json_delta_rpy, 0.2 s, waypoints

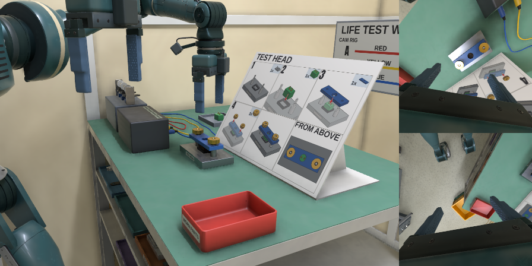R 415 43 1109, 0 0 -100, 0 100 0, 110. L 422 402 1003, 0 0 -100, 0 100 0, 110. Base. Camera 762 -377 1178, -41 87 -29, 90 43 -1

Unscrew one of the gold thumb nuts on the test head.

{"right": {"position": {"x": -0.3, "y": -0.6, "z": 0.2}}, "left": {"position": {"x": -0.2, "y": -0.5, "z": 0.5}, "rotation": {"roll": 0.0, "pitch": -0.1, "yaw": 0.0}}, "base": {"forward": -1.4, "left": 9.8, "turn_left": -1.7}}
